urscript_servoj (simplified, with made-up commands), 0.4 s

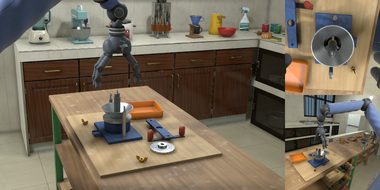R joints 136 20 -119 104 -69 38 -8, 717 -45 230, 0 0 -100, -100 5 0, 145, tips 0 -84 177, 15 83 178, -15 83 178. Torso joints 549. Base. Camera 207 -1338 616, 41 86 -30, 90 -43 2
servoj([2.3650, 0.3561, -2.0776, 1.8090, -1.2117, 0.6676, -0.1348])
rq_move(13)
set_thumb([0.000, -0.084, 0.177])
set_index([0.015, 0.083, 0.178])
set_middle([-0.015, 0.083, 0.178])
set_torso([0.549])
set_base([0.000, 0.000, 0.0000])

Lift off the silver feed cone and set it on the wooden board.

servoj([2.3063, 0.3623, -2.0939, 1.8483, -1.1639, 0.5909, -0.0919])
rq_move(37)
set_thumb([0.000, -0.079, 0.177])
set_index([0.015, 0.074, 0.178])
set_middle([-0.015, 0.073, 0.178])
set_base([0.000, 0.000, 0.0003])
